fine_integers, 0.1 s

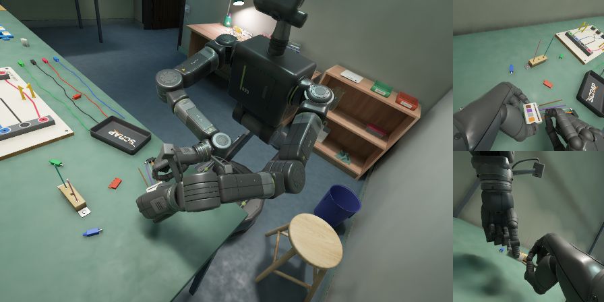R 611 69 68, 72 -12 -68, 64 -27 72, 0, tips 14 41 106, 19 52 108, 7 45 63, -10 43 56, -22 42 50. L 635 102 72, -49 -56 -67, -87 25 42, 26, tips 13 -18 124, 14 -73 125, 7 -45 63, -10 -43 56, -22 -42 51. Base. Camera 859 400 597, -65 -37 -66, -66 71 24
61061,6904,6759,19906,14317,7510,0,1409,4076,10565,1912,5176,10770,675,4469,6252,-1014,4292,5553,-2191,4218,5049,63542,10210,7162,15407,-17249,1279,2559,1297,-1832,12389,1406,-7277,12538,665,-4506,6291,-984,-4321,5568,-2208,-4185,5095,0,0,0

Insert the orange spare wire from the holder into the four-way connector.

60992,6613,6739,19893,14331,7515,0,2052,5902,9226,2327,3487,9452,672,4471,6244,-1048,4233,5586,-2124,4172,5100,63518,10063,7104,15407,-17269,1288,1041,1757,-4832,11592,1887,-4310,11637,667,-4504,6300,-995,-4278,5570,-2142,-4103,5152,0,1,-3
